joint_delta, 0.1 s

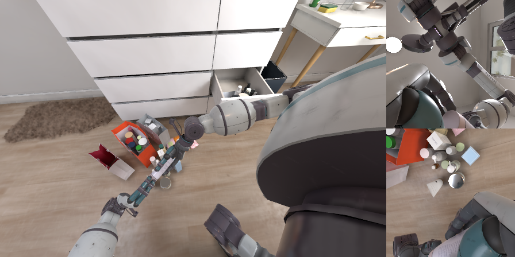R joints 48 63 -40 126 76 -48 129, 522 -115 421, 7 98 -19, 4 -19 -98, 38, tips 22 27 153, 30 85 154, 6 87 155. L joints 70 29 -69 74 -7 94 14, 525 -49 409, -4 -98 18, 51 -17 -84, 32, tips 23 -30 153, 29 -83 154, 6 -81 154. Torso joints 111. Camera 285 -57 1024, 36 -45 -82, -78 -62 0

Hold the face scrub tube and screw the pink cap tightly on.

R571465485441666339603485t501522495i499486496m501490497 L525514523533347494318485t501477494i499515496m500508498
